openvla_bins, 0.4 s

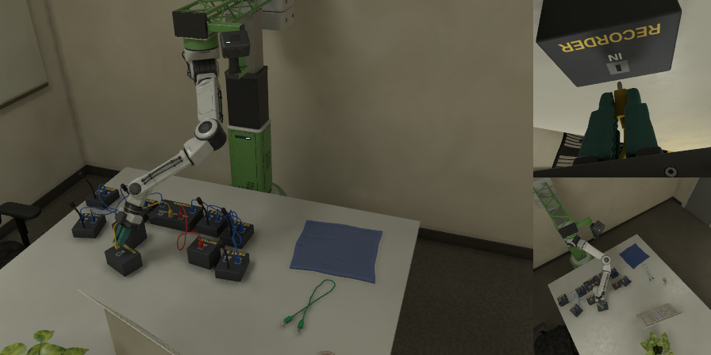R -559 243 1950, -39 92 3, 73 33 -59, 12. Base. Camera 1314, -3 -86 -51

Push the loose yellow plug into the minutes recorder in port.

128 129 128 127 128 128 0 128 128 128
